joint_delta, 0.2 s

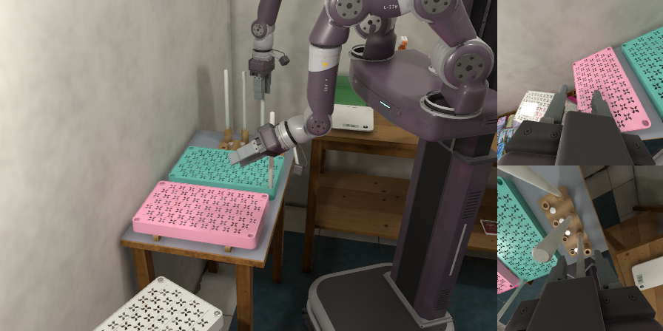R joints 42 31 31 101 0 17 0, 322 -427 212, 0 0 -100, -67 -75 0, 50. L joints -20 34 49 96 0 -57 -40, 514 23 231, 80 -29 -53, -58 -60 -55, 46. Torso joints 799. Base. Camera 738 990 819, -21 -83 -52, -97 25 -1

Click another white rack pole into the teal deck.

R501507503495501493499500 L499501499499501501500500 B500500500
